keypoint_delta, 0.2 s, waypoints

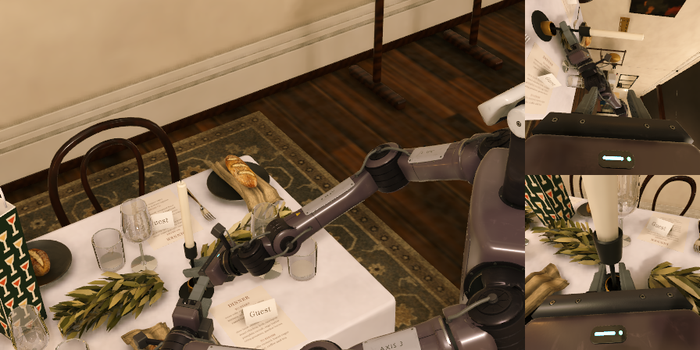R -245 1459 1502, -78 50 38, 43 -1 90, 22. L -186 1292 1257, 26 0 97, 0 -100 0, 55. Camera 1540, -3 62 79, 100 5 0

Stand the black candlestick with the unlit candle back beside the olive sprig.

R507496497496500494502500506 L500500500500500500500500500
